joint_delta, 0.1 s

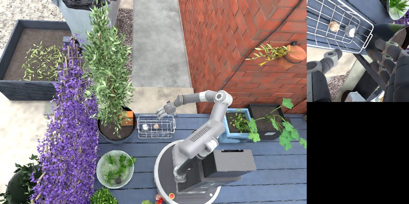R joints 28 61 44 112 -21 29 -111, 509 218 351, -11 53 -84, -40 75 53, 76, tips 0 -51 176, 30 48 178, 0 49 178, -30 48 178. Torso joints 325. Camera -301 478 2032, 49 -10 -87, -4 -100 9

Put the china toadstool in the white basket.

R503500503498501508496501t500499500i500500500m500500500r500500500
